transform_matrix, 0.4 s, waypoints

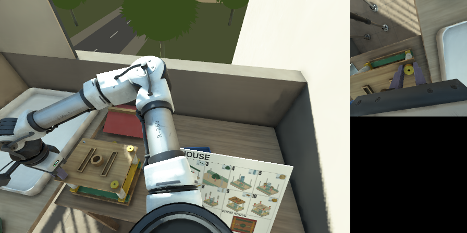R 449 423 174, 0 0 -100, 17 99 0, 25. Base. Camera 249 7 712, 68 6 -73, 9 -100 0
matrix: -0.985 0.170 0.000 0.449 0.170 0.985 0.004 0.423 0.001 0.004 -1.000 0.174; gripper: 0.025
base: 0.000 0.000 0.000

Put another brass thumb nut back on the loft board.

matrix: -0.413 0.911 0.004 0.451 0.911 0.413 0.003 0.424 0.001 0.005 -1.000 0.171; gripper: 0.017
